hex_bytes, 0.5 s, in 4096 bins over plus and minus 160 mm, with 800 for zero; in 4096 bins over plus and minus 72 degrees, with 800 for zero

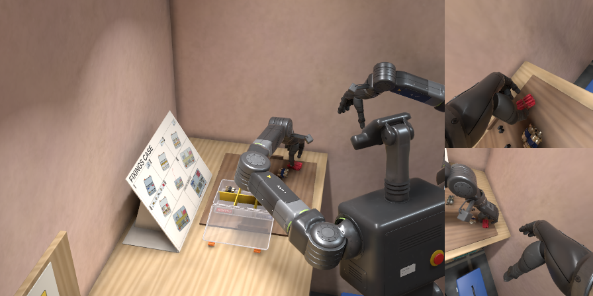R 431 946 1622, 0 100 0, -44 0 90, 96, tips 15 -12 123, 21 106 124, 4 106 125, -13 107 122, -28 104 102. L 264 1168 1700, 2 100 3, -55 3 -84, 26, tips 15 -19 124, 15 -76 126, 6 -44 74, -10 -40 66, -22 -40 59. Camera 1221, -1 55 84, 100 1 0

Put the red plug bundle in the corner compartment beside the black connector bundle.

8008008008008008000008008008008008008008008008008008008008008008008058038E0800800800B9F800800800800800800800800800800800800800800800
